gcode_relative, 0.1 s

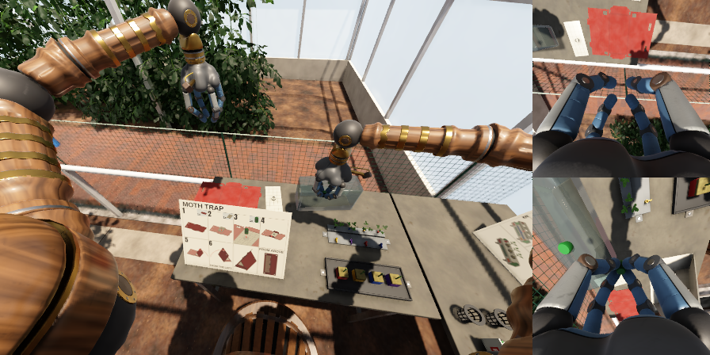R 601 -145 1045, 0 0 -100, -57 82 0, 12, tips 0 -16 178, 16 0 178, 0 16 178, -17 0 178. L 706 340 1286, 0 0 -100, -79 62 0, 31, tips 0 25 179, 25 0 179, 0 -25 179, -25 0 179. Base. Camera 116 15 1631, 66 12 -74, 17 -98 0

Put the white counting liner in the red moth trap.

T1 G91 G1 X0.2 Y-0.5 Z0.5 A0.0 B0.0 C-1.4 S0.0
T2 G91 G1 X-0.5 Y-9.0 Z-11.9 A0.0 B0.0 C0.0 S30.8
